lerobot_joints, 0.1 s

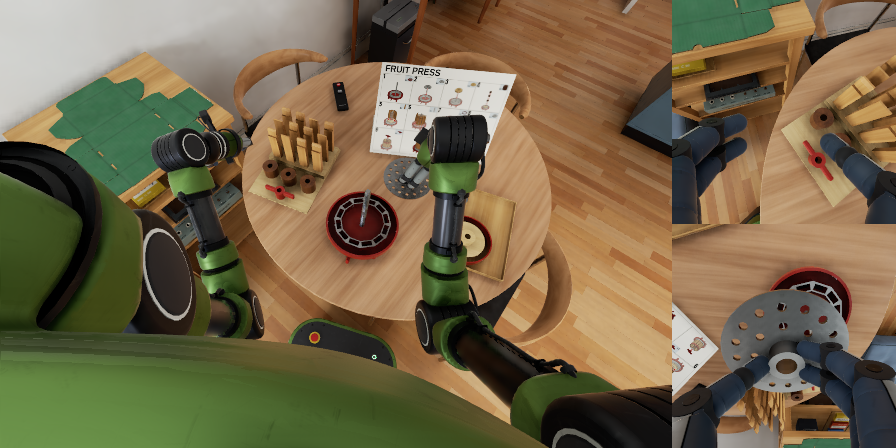R joints -22 16 122 -13 -98 -146, 533 -36 1041, 6 24 -97, -97 23 0, 23, tips 0 -20 145, 12 20 146, -12 20 146. L joints 34 -2 130 33 -88 99, 488 440 999, 40 40 -82, 70 -71 0, 65, tips 0 41 145, 12 -41 147, -12 -41 147. Torso joints 635. Base. Camera 92 19 1619, 41 12 -91, 29 -96 0
{"right_j1.pos": -21.8, "right_j2.pos": 16.3, "right_j3.pos": 122.2, "right_j4.pos": -12.7, "right_j5.pos": -97.6, "right_j6.pos": -146.0, "right_grip.pos": 18, "right_thumb_x.pos": 0.0, "right_thumb_y.pos": -20.3, "right_thumb_z.pos": 144.6, "right_index_x.pos": 11.5, "right_index_y.pos": 19.7, "right_index_z.pos": 145.8, "right_middle_x.pos": -11.5, "right_middle_y.pos": 19.9, "right_middle_z.pos": 146.2, "left_j1.pos": 33.9, "left_j2.pos": -1.6, "left_j3.pos": 129.8, "left_j4.pos": 33.2, "left_j5.pos": -87.6, "left_j6.pos": 99.0, "left_grip.pos": 51, "left_thumb_x.pos": 0.0, "left_thumb_y.pos": 41.3, "left_thumb_z.pos": 145.1, "left_index_x.pos": 11.5, "left_index_y.pos": -40.5, "left_index_z.pos": 146.6, "left_middle_x.pos": -11.5, "left_middle_y.pos": -40.5, "left_middle_z.pos": 146.6, "t1.pos": 635.1, "forward.pos": 0.0, "left.pos": 0.0, "turn_left.pos": 0.0}

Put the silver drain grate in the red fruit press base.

{"right_j1.pos": -29.6, "right_j2.pos": 16.8, "right_j3.pos": 122.1, "right_j4.pos": -13.8, "right_j5.pos": -98.5, "right_j6.pos": -144.3, "right_grip.pos": 6, "right_thumb_x.pos": 0.0, "right_thumb_y.pos": -10.8, "right_thumb_z.pos": 140.9, "right_index_x.pos": 11.5, "right_index_y.pos": 11.9, "right_index_z.pos": 143.1, "right_middle_x.pos": -11.5, "right_middle_y.pos": 11.0, "right_middle_z.pos": 143.3, "left_j1.pos": 33.9, "left_j2.pos": -1.6, "left_j3.pos": 129.8, "left_j4.pos": 33.3, "left_j5.pos": -87.6, "left_j6.pos": 99.0, "left_grip.pos": 52, "left_thumb_x.pos": 0.0, "left_thumb_y.pos": 41.5, "left_thumb_z.pos": 145.1, "left_index_x.pos": 11.5, "left_index_y.pos": -41.3, "left_index_z.pos": 146.5, "left_middle_x.pos": -11.5, "left_middle_y.pos": -41.3, "left_middle_z.pos": 146.5, "t1.pos": 635.2, "forward.pos": -0.2, "left.pos": -0.1, "turn_left.pos": 0.0}
